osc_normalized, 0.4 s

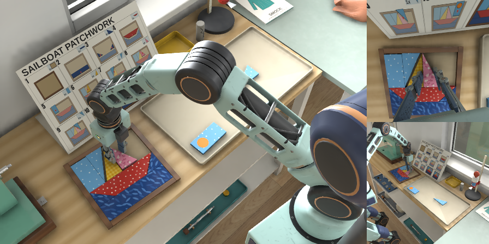R 554 258 40, 4 1 -100, 26 -96 0, 33. Base. Camera -101 482 1177, 45 -33 -83, -59 -80 -1

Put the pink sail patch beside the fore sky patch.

[-0.019, 0.048, 0.000, -0.003, 0.019, 0.001, 0.56, 0.000, 0.000, 0.000]
